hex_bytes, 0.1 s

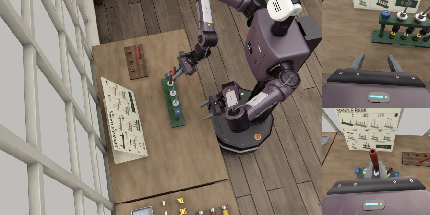R 35 1435 807, -66 71 -26, -37 0 93, 14. L 204 1649 687, -70 70 -14, -21 0 98, 69. Base. Camera 1744, -2 92 40, 100 2 0

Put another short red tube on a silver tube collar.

8147CD81E800800800E878008008008008008005E5800800800
